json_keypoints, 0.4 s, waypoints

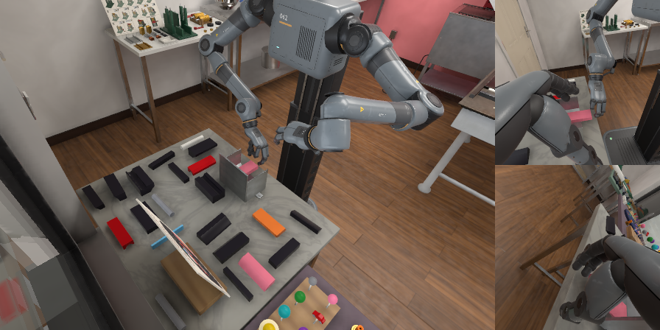R 307 26 25, 22 2 -97, 1 100 3, 54, tips 17 11 124, 27 82 125, 6 82 125, -13 40 67. L 393 275 313, -48 -16 -86, -19 98 -8, 96, tips 17 13 122, 29 -106 123, 6 -107 125, -18 -107 121. Base. Camera 996 636 854, -52 -50 -69, -73 68 6
{"right": {"points": [280.5, 22.9, 142.2, 306.7, -11.6, 24.3, 307.7, 62.6, 26.2], "thumb": [16.8, 11.4, 123.6], "index": [26.8, 82.0, 124.6], "middle": [5.6, 82.4, 125.0], "ring": [-13.1, 40.0, 66.8]}, "left": {"points": [450.7, 294.8, 416.5, 381.8, 332.1, 308.7, 403.5, 218.5, 318.0], "thumb": [16.9, 12.7, 122.0], "index": [29.1, -106.0, 123.5], "middle": [5.6, -106.9, 124.6], "ring": [-18.0, -107.0, 121.0]}, "base": [0.0, 0.0, 0.000]}

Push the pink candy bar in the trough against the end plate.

{"right": {"points": [316.7, 21.7, 141.4, 342.9, -12.9, 23.5, 343.9, 61.4, 25.3], "thumb": [16.7, 11.0, 123.6], "index": [27.2, 81.7, 124.6], "middle": [5.6, 82.2, 125.0], "ring": [-13.1, 40.0, 66.9]}, "left": {"points": [450.6, 295.3, 416.5, 381.7, 332.6, 308.7, 403.5, 219.0, 317.9]}}
